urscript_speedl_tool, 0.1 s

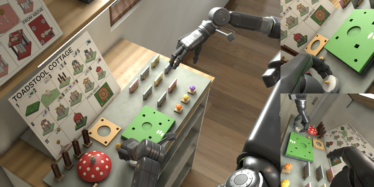R 172 978 998, -26 95 -17, -80 -31 -51, 96, tips 15 -12 123, 24 105 124, 6 106 125, -10 40 66, -21 39 60. L -25 1118 648, 0 100 0, 61 0 -79, 31, tips 15 -24 124, 23 -70 126, 6 -71 125, -10 -40 62, -21 -39 56. Base. Camera 2014, 0 76 65, 100 0 0

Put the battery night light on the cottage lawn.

speedl(in_tool([0.003, 0.003, -0.001, 0.00, 0.00, 0.00]), a=5) # right
rq_move(0) # right
set_thumb([0.000, 0.000, 0.000]) # right
set_index([0.000, 0.000, 0.000]) # right
set_middle([0.000, 0.000, 0.000]) # right
set_ring([0.000, 0.000, 0.000]) # right
set_little([0.000, 0.000, 0.000]) # right
speedl(in_tool([0.121, -0.074, -0.105, -0.01, 0.01, -0.09]), a=5) # left
rq_move(212) # left
set_thumb([0.000, 0.000, 0.000]) # left
set_index([0.000, 0.000, 0.000]) # left
set_middle([0.000, 0.000, 0.000]) # left
set_ring([0.001, 0.001, -0.016]) # left
set_little([0.000, 0.000, 0.000]) # left
set_base([0.000, 0.000, 0.00])
